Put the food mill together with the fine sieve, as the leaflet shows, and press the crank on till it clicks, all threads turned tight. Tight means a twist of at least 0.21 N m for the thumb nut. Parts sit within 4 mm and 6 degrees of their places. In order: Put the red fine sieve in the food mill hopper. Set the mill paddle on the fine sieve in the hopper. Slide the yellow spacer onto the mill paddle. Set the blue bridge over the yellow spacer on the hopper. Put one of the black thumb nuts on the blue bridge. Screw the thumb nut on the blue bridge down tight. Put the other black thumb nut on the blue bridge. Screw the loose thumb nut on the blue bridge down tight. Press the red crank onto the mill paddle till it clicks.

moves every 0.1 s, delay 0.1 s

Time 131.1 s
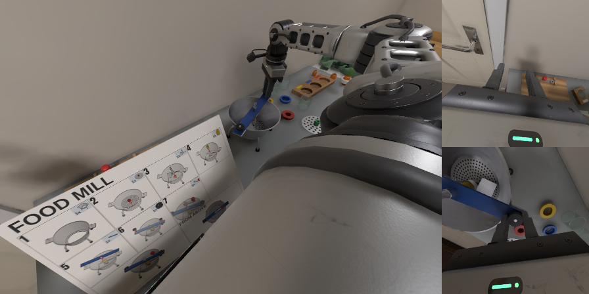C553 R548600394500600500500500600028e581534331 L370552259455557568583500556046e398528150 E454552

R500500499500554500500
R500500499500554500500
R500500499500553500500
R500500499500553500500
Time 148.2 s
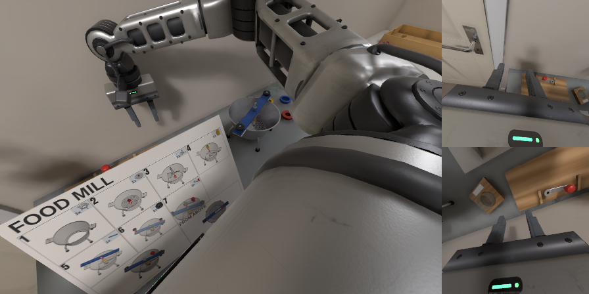C553 R444587338500600500413500451042e514515340 L370552259455557568583500556046e398528150 E454552

hold
hold
hold
R494505497
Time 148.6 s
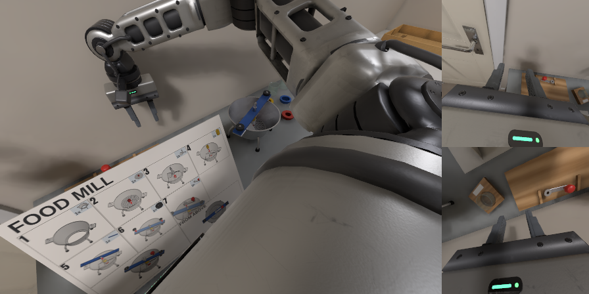C553 R444587338500600500413500451042e514515340 L370552259455557568583500556046e398528150 E454552

R486511494
R474519489
R464525485
R459530481501500500500
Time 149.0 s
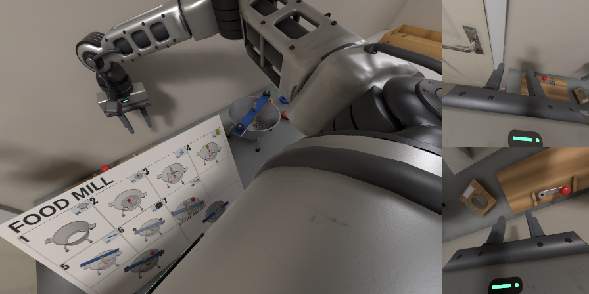C553 R434595334500600499413500452042e503520336 L370552259455557568583500556046e398528150 E454552

R458532481
R464531484
R472528488
R484522493
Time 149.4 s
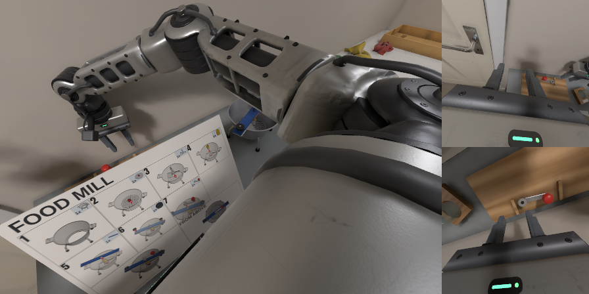C553 R420607328500600500413500452042e490529328 L370552259455557568583500556046e398528150 E454552

R495516497
R499509501
R500503501
hold
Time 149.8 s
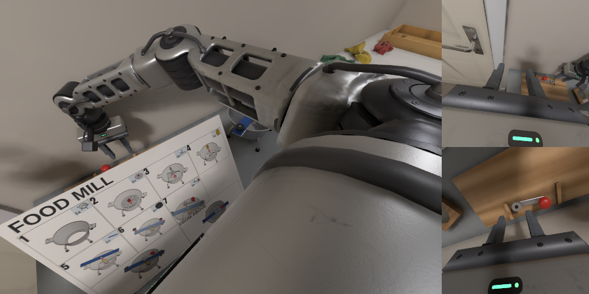C553 R417613326500600500413500451042e485534323 L370552259455557568583500556046e398528150 E454552

hold
hold
hold
R500506500 Le499508501
R499513499
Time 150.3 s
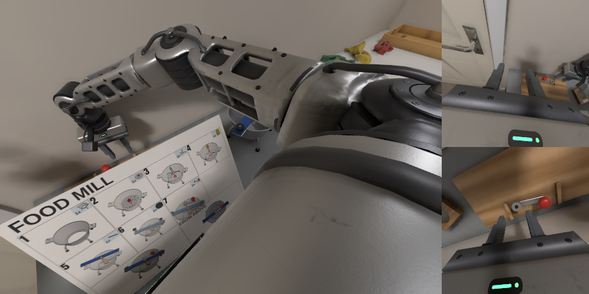C553 R417613326500600500413500452042e485534323 L370551259454557568583500556046e398528150 E454552

R499518498
R498520499500499500500
R499522499
R499520499
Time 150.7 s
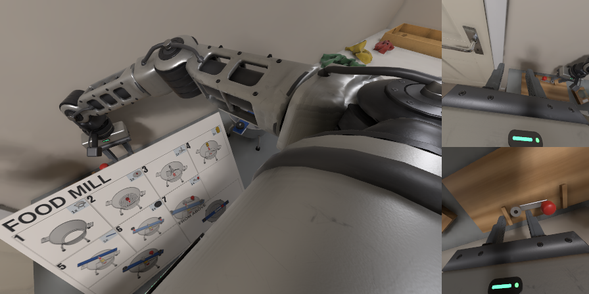C553 R416620326500600500413500451042e483540321 L370550259455557568583500556046e398528150 E454552

R500516500
R500511500
R500506500
hold
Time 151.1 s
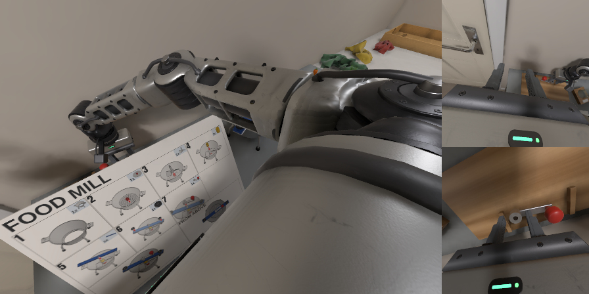C553 R416625326500600500413500451042e483543319 L370550259455557568583500556046e398528150 E454552

hold
R500500500500500500472
hold
hold
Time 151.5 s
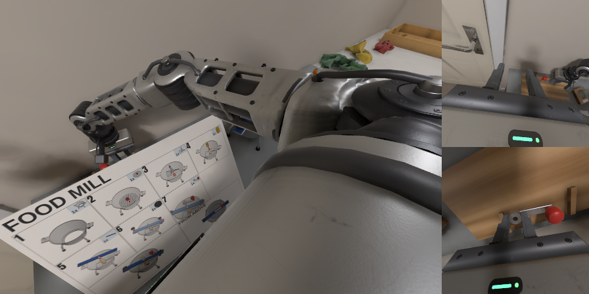C553 R416626326500600500413500451025e483543319 L370550259455557568583500556046e398528150 E454552

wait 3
R500491500
R502481501500501500500
R510470504500507500500
R522465508500515500500
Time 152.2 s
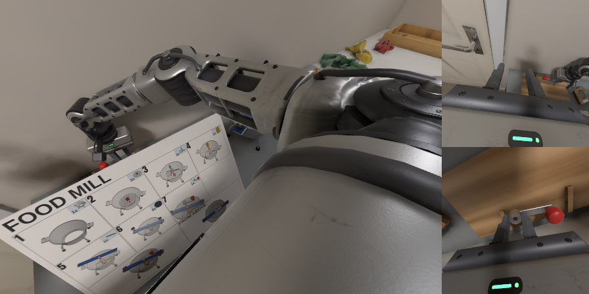C553 R417622326500600500413500451025e484540321 L370550259455557568583500556046e398528150 E454552

R537468514499524500500
R550476519499532500500
R556480521499536500500e550471529
R556480521500537499500e553474523
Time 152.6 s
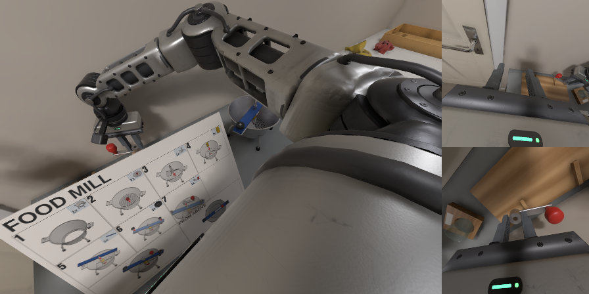C553 R434608333499600500401499490025e505524337 L370550259455557568583500556046e398528150 E454552

R556480520500537499500e554479518
R556480521500536500500e555481513
R555480520499535500500
R554481520499535499500
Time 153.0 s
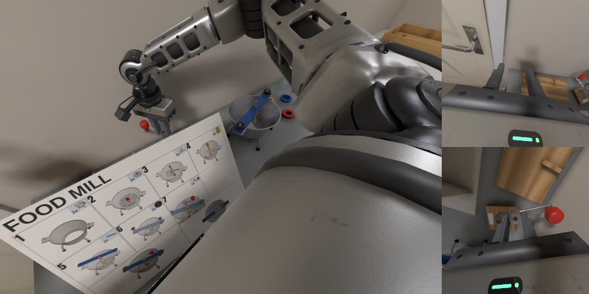C553 R458599342499600501410499543025e529516343 L370550259455557568583500556046e398528150 E454552

R555481520500536499500
R556480521500537500500e560505497
R555480521500536500500
R554481521500535499500
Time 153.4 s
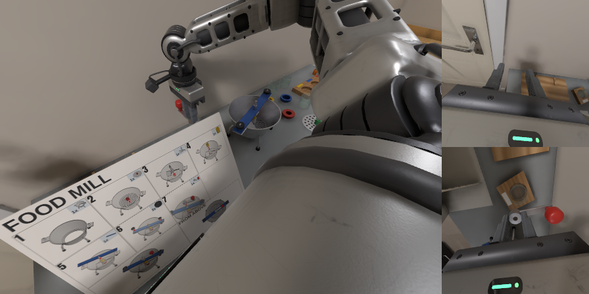C553 R479591349499600500439499579025e549516343 L370550259455557568583500556046e398528150 E454552

R554481521500535499500
R556481521500536499500
R556480521500536499500
R556480521500536499500
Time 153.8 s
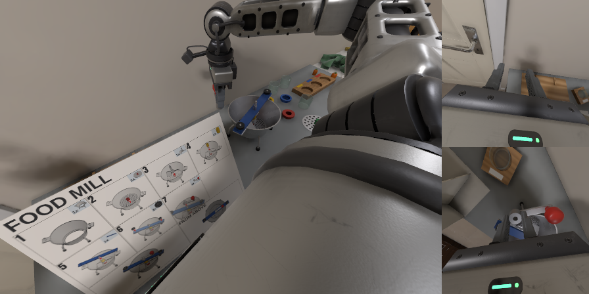C553 R503583358499600500488500599025e572521336 L370551259455557568583500556046e398528150 E454552

R555481521500536499500
R552484520500534499500
R539497515500525499500
R524510510500515499500
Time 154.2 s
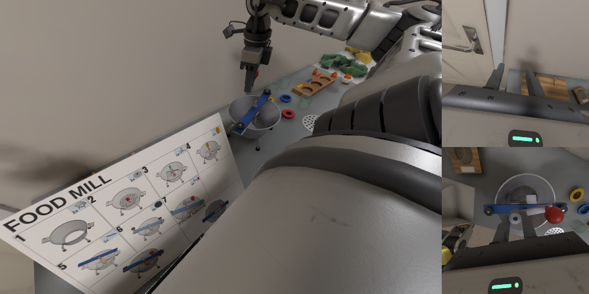C553 R526575367500600500540500592025e586529327 L370551259455557568583500556046e398528150 E454552

R511514506501507499500
R503513502
R501511500500500500500
R500509500
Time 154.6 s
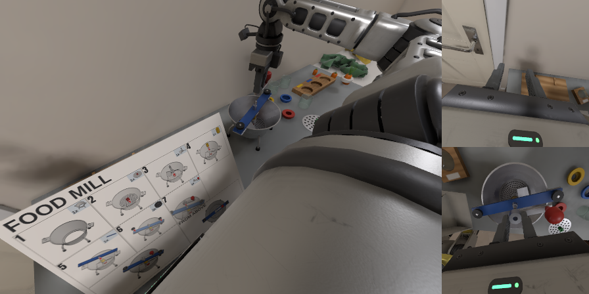C553 R532580370500600501553499585025e589532325 L370551259455557568583500556046e398528150 E454552

R500505500
hold
hold
hold
hold
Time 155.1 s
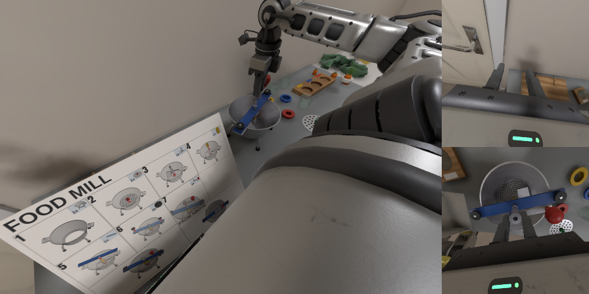C553 R532582370500600500553500585025e589532325 L370551259455557568583500556046e398528150 E454552

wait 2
R500504500
R500509500500501500500
R500510500
R500509500
R500509499
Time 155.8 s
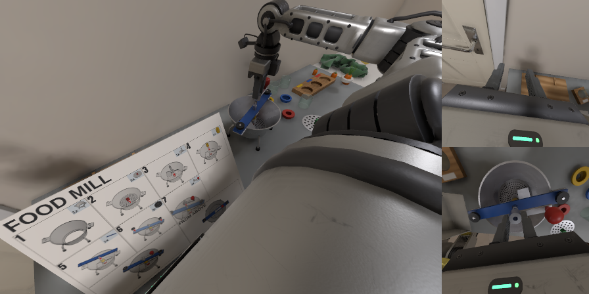C553 R532586370500600500553500585025e589532325 L370551259455557568583500556046e398528150 E454552

R500510499
R500510500
R500508500
R500504500
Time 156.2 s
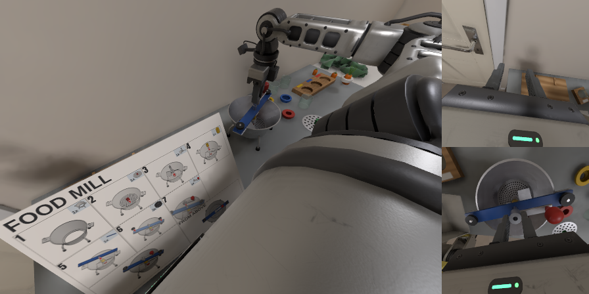C553 R532590369500600500553500585025e589532325 L370551259455557568583500556046e398528150 E454552

R500501500
hold
hold
R500504500
R500509500
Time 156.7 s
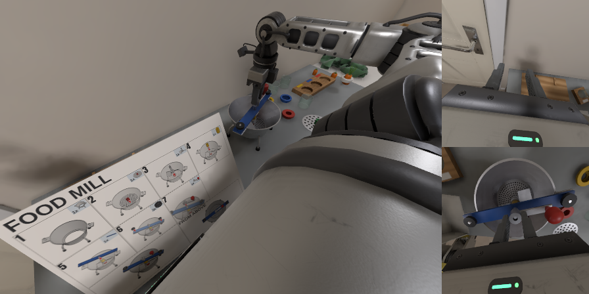C553 R532591369500600500553500585025e589532325 L370551259455557568583500556046e398528150 E454552

R500513500
R501519500
R502523500
R502523500
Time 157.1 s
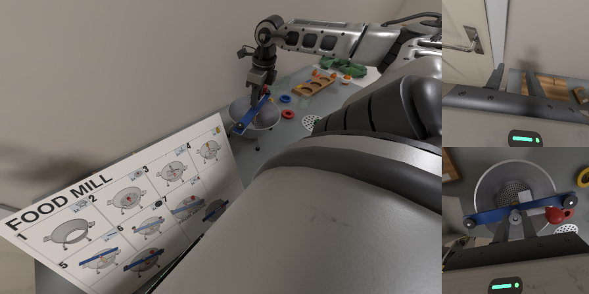C553 R532593370500600501553499585026e588532326 L370551259455557568583500556046e398528151 E454552

hold
R502519499
hold
hold
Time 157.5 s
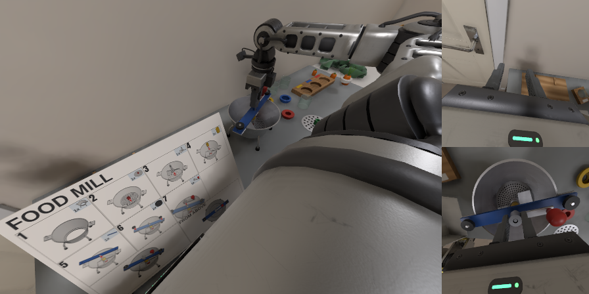C553 R532594371500600502553498585025e588532326 L370551260455557568583500556046e398528151 E454552

R502515499
R502511499
R502506499
R501501499
R501498499
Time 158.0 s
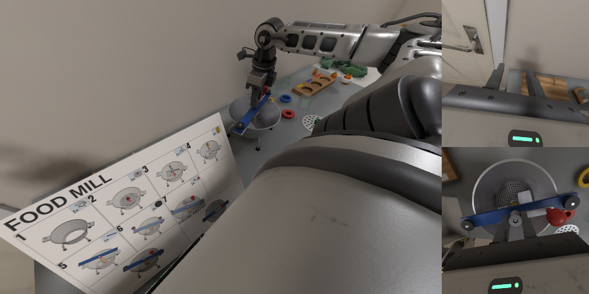C553 R532593370500600501553499585025e589532325 L370551259455557568583500556046e398528150 E454552

R500497499
R500496500
hold
hold
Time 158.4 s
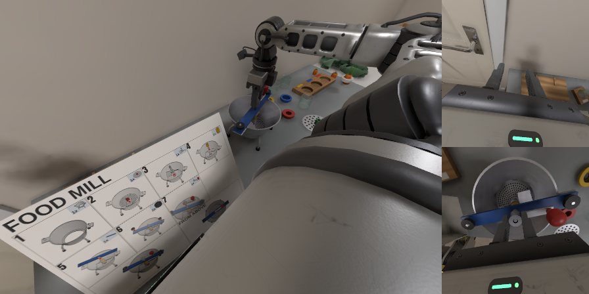C553 R532593369500600500553500585025e589532325 L370550259455557568583500556046e398528150 E454552

hold
hold
R500499500
R500500500
hold
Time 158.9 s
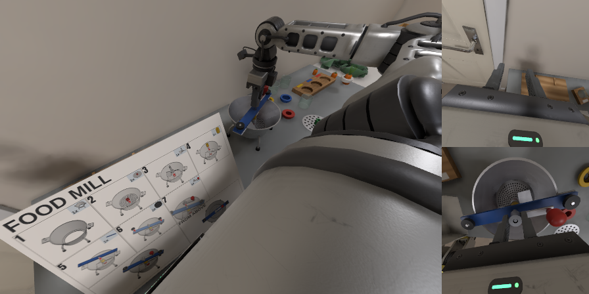C553 R532593370500600500553500585025e589532325 L370550259455557568583500556046e398528150 E454552

R500500500500500500521
hold
hold
hold
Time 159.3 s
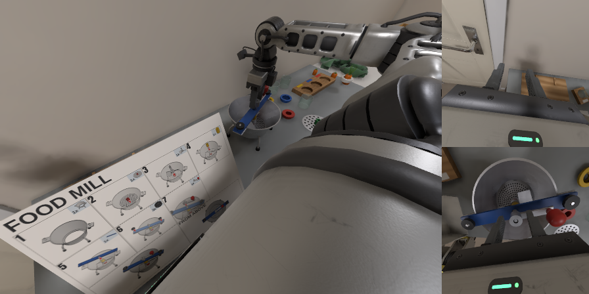C553 R532593370500600500553500585046e589532325 L370551259455557568583500556046e398528150 E454552

R500500500
R500492499
R499482499500500500534
R497470495
R493460490
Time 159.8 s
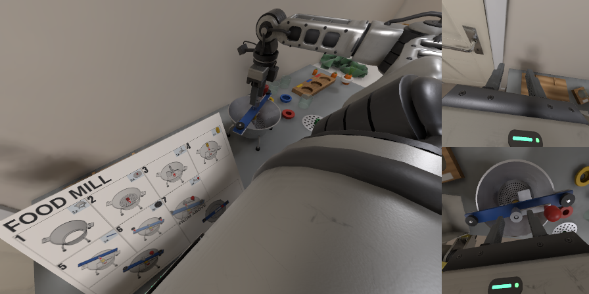C553 R532588369500600500553500585064e589532325 L370551259455557568583500556046e398528150 E454552

R486458483
R481461477
R479465475
R481470476
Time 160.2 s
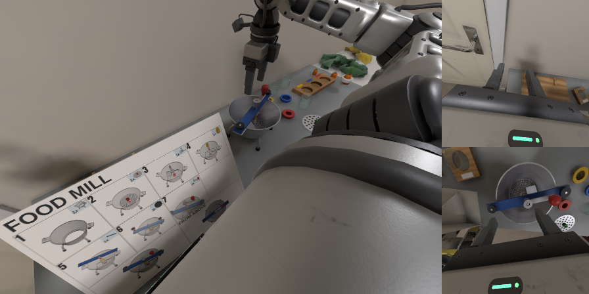C553 R524568360500600501553499585080e587529327 L370551259455557568583500556046e398528150 E454552

R486478482
R491487489
R496494496
hold
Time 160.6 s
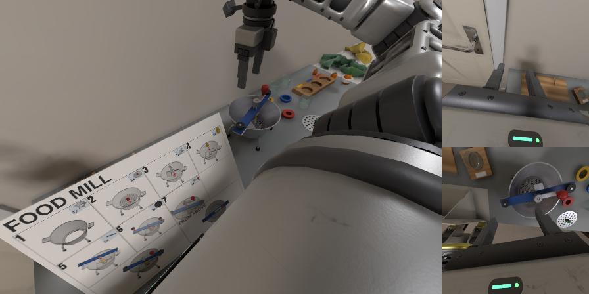C553 R520561354500600500553500585080e584527329 L370551259455557568583500556046e398528150 E454552

R500500500
hold
hold
hold
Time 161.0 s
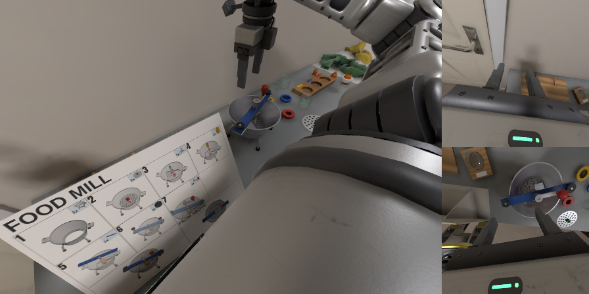C553 R520561354500600500553500585080e584527329 L370551259455557568583500556046e398528150 E454552

hold
hold
hold
hold
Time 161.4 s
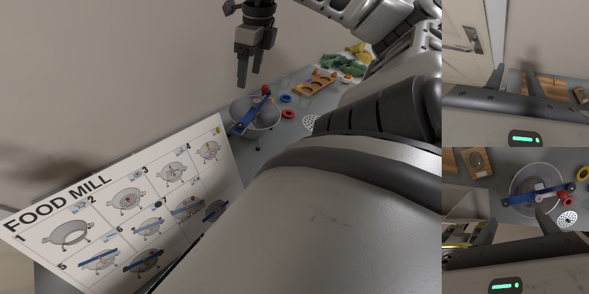C553 R520561354500600500553500585080e584527329 L370551259455557568583500556046e398528150 E454552

done
